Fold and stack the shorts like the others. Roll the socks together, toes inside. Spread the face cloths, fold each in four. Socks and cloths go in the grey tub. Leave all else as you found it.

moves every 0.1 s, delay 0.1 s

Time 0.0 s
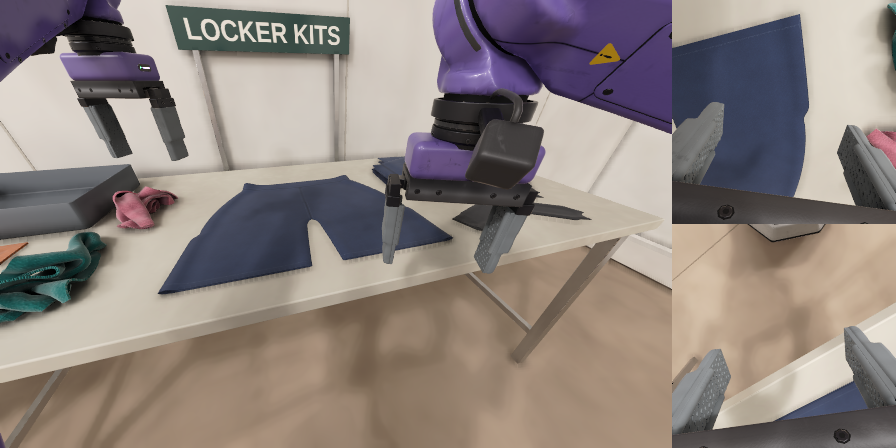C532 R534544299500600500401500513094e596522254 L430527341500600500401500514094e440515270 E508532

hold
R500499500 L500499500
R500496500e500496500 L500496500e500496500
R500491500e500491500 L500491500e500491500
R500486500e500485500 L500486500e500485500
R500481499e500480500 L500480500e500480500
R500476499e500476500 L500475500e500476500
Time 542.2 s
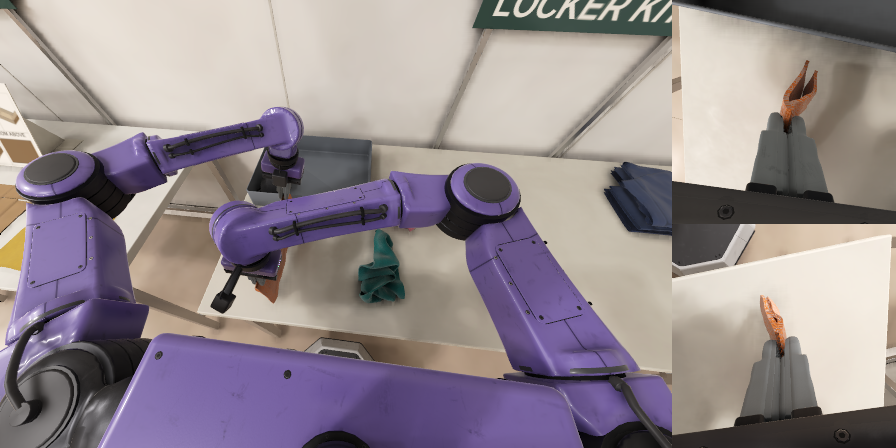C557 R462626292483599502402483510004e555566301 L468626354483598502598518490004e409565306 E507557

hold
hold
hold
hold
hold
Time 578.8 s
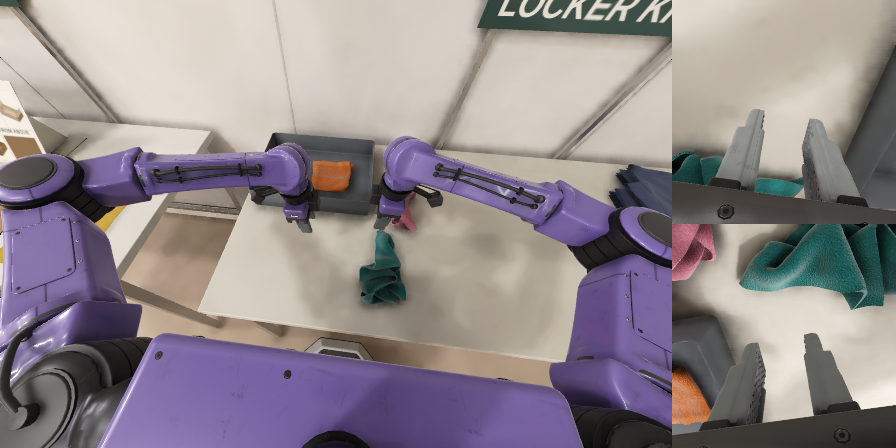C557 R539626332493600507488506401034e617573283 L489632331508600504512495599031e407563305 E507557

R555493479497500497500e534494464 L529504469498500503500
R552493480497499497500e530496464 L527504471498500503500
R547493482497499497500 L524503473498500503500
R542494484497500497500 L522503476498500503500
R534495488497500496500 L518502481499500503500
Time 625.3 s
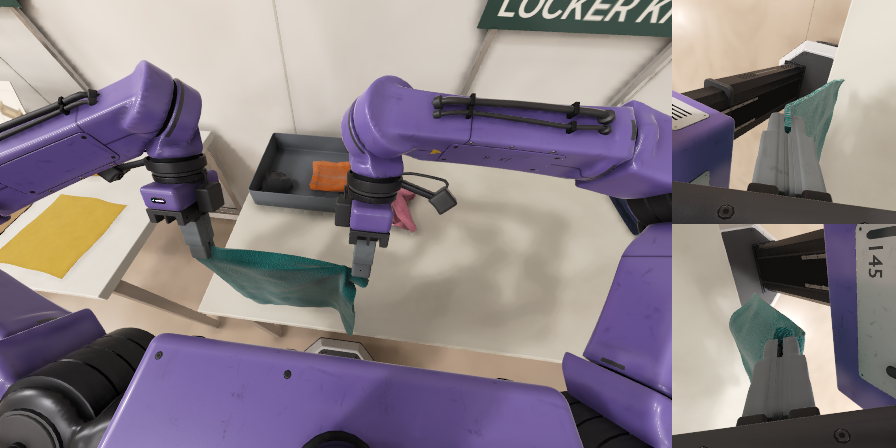C557 R516588282494588454490453412002e600543288 L450588290495588453510547588003e382556275 E507557

hold
hold
hold
hold
hold
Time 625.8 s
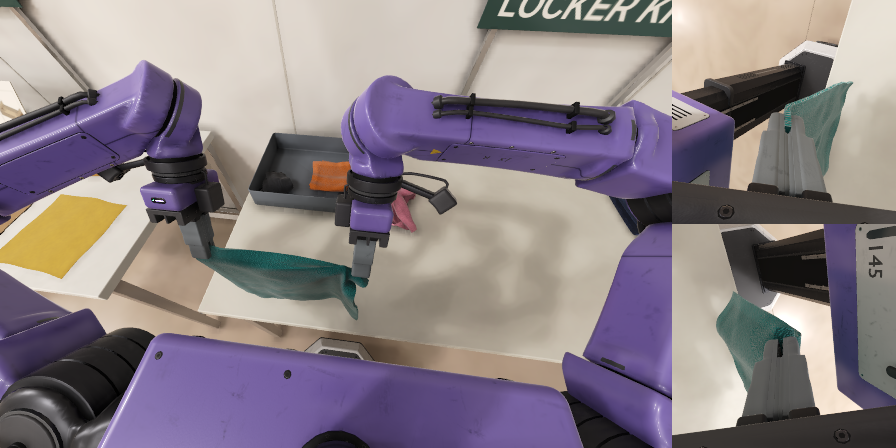C557 R516588282494588454490453412002e600543288 L450588290495588453510547588003e382556275 E507557

hold
hold
hold
hold
hold
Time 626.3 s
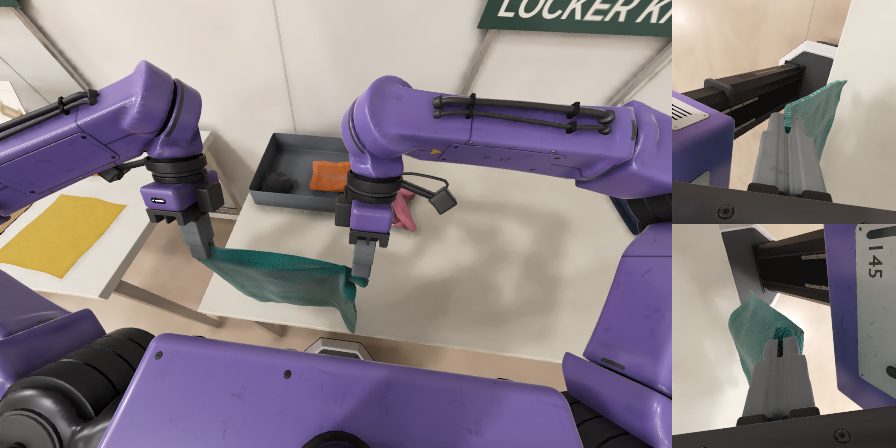C557 R516588282494588454490453412002e600543288 L450588290495588453510547588003e382556275 E507557

hold
hold
hold
hold
hold
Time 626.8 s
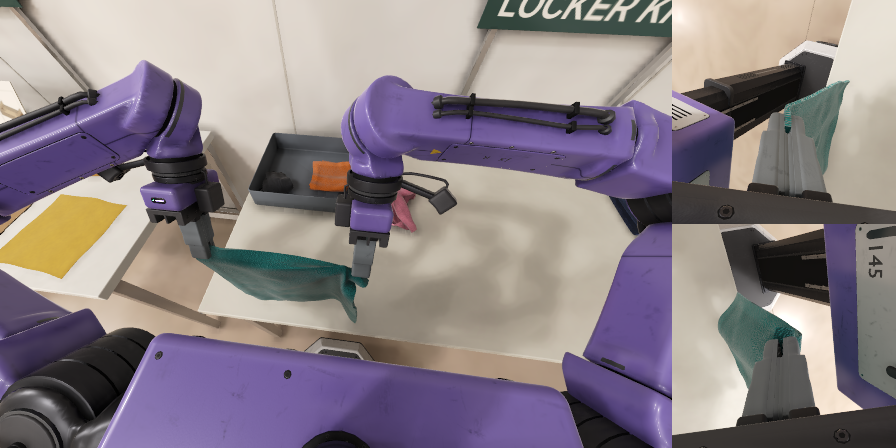C557 R516588282494588454490453412002e600543288 L450588290495588453510547588003e382556275 E507557

hold
hold
hold
hold
hold
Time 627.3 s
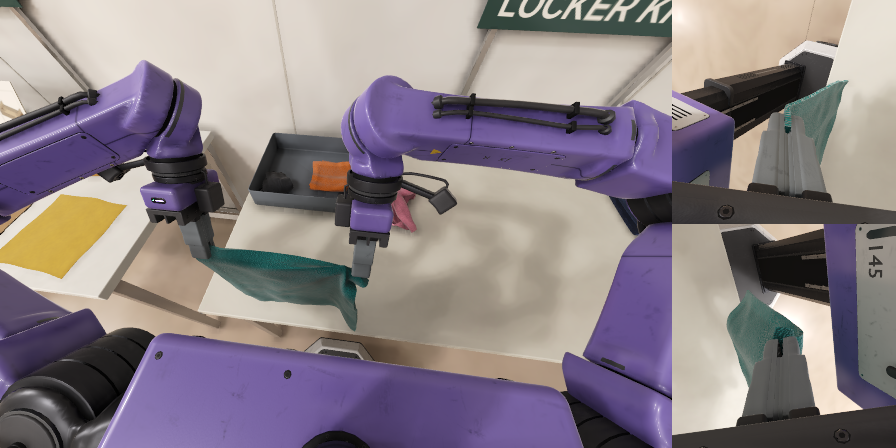C557 R516588282494588454490453412002e600543288 L450588290495588453510547588003e382556275 E507557

hold
hold
hold
hold
hold
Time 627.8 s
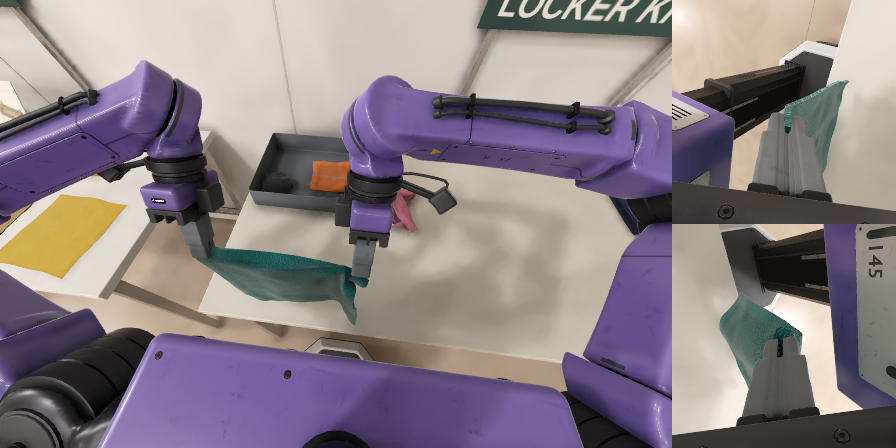C557 R516588282494588454490453412002e600543288 L450588290495588453510547588003e382556275 E507557

hold
hold
hold
hold
hold
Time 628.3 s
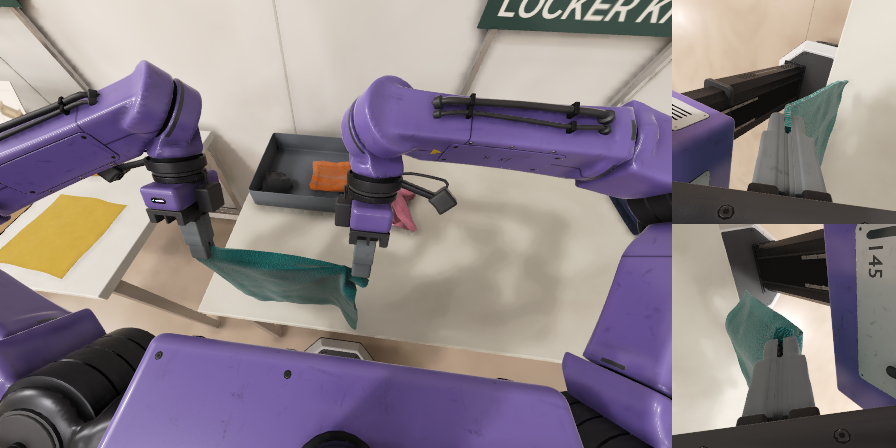C557 R516588282494588454490453412002e600543288 L450588290495588453510547588003e382556275 E507557

hold
hold
hold
hold
hold
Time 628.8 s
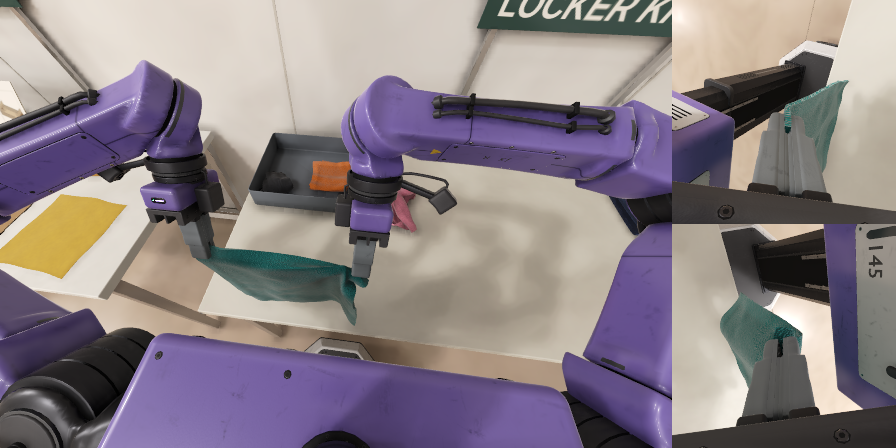C557 R516588282494588454490453412002e600543288 L450588290495588453510547588003e382556275 E507557

hold
hold
hold
hold
hold
